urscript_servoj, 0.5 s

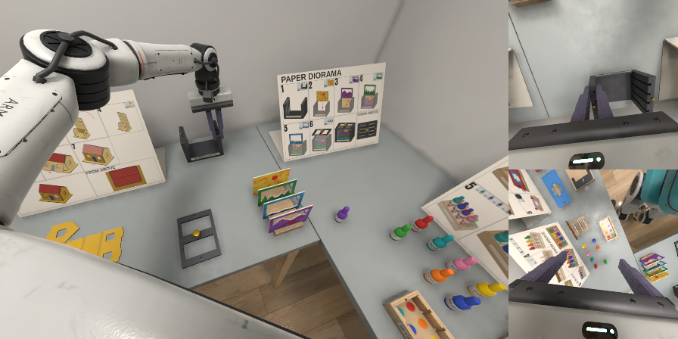R joints 7 124 19 104 -49 104 -157, 317 -397 396, 0 0 -100, 0 100 0, 128. L joints 97 27 -123 44 -63 75 -132, 624 320 86, 0 -1 -100, -59 81 -1, 15. Torso joints 382. Base. Head 18 49. Camera 144 24 528, 62 20 -76, 31 -95 0
servoj([0.1293, 2.1693, 0.3317, 1.8079, -0.8573, 1.8194, -2.7466]) # right
rq_move(0) # right
servoj([1.7001, 0.4629, -2.1426, 0.7661, -1.1018, 1.3108, -2.3090]) # left
rq_move(226) # left
set_torso([0.382])
set_base([0.000, 0.000, 0.0000])
set_head([0.3128, 0.8601])

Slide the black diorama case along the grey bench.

servoj([0.1301, 2.1690, 0.3316, 1.8082, -0.8573, 1.8198, -2.7465]) # right
servoj([1.7672, 0.5397, -2.1651, 1.0129, -1.1424, 1.2546, -2.1624]) # left
rq_move(252) # left
set_base([0.000, 0.000, -0.0001])
